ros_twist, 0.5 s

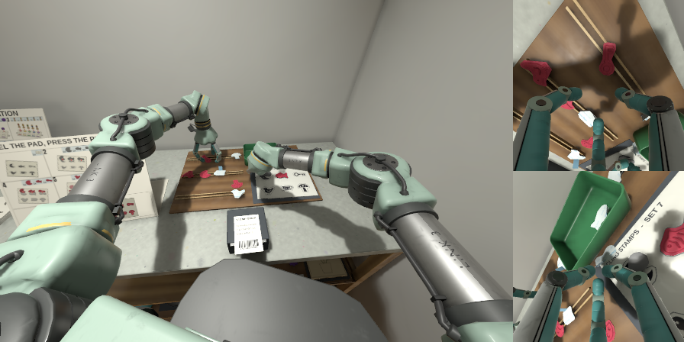R 650 185 56, 63 28 -73, -64 -34 -68, 12, tips 0 -14 147, 12 7 147, -12 7 147. L 638 397 64, 0 -1 -100, 98 20 0, 57, tips 0 36 147, 31 -18 146, -32 -18 147. Base. Camera 107 26 539, 71 21 -67, 28 -96 0

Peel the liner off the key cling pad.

right_twist: {linear: {x: 0.029, y: 0.014, z: -0.041}, angular: {x: 0.00, y: 0.00, z: 0.00}}
right_gripper: {position: 0.013}
right_thumb: {thumb_x: 0.000, thumb_y: 0.000, thumb_z: 0.000}
right_index: {index_x: 0.000, index_y: 0.000, index_z: 0.000}
right_middle: {middle_x: 0.000, middle_y: 0.000, middle_z: 0.000}
left_twist: {linear: {x: 0.000, y: 0.000, z: 0.000}, angular: {x: 0.00, y: 0.00, z: 0.00}}
left_gripper: {position: 0.057}
left_thumb: {thumb_x: 0.000, thumb_y: 0.000, thumb_z: 0.000}
left_index: {index_x: 0.000, index_y: 0.000, index_z: 0.000}
left_middle: {middle_x: 0.000, middle_y: 0.000, middle_z: 0.000}
cmd_vel: {linear: {x: 0.000, y: 0.000}, angular: {z: 0.000}}
